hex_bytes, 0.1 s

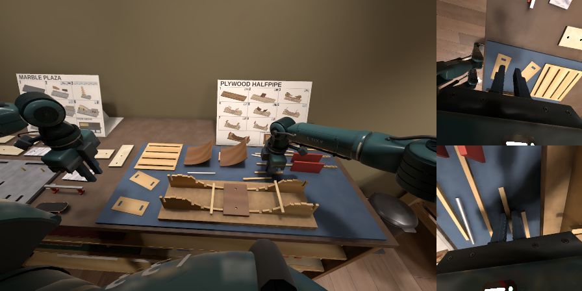R 201 497 407, 0 100 1, -1 1 -100, 11. L -361 370 292, 0 100 0, 6 0 100, 18. Base. Head 15 41. Camera 1383, 0 66 75, 100 0 0

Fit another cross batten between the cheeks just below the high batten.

7FF80080080180F7FEFFF800800800800800800D61800800800800800
